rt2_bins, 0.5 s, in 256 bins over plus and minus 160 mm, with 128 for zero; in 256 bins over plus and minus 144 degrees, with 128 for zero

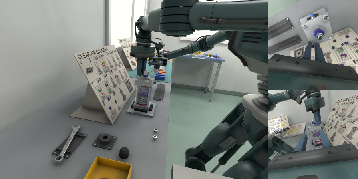R 424 -256 967, 12 99 -1, 99 -12 0, 40. L 475 -94 954, 1 1 -100, 61 79 1, 12. Base. Camera 376 608 1143, 16 -92 -37, -98 -20 7

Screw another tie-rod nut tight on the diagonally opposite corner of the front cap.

0 128 128 128 128 128 128 161 128 128 128 128 129 75 255 128 128 128
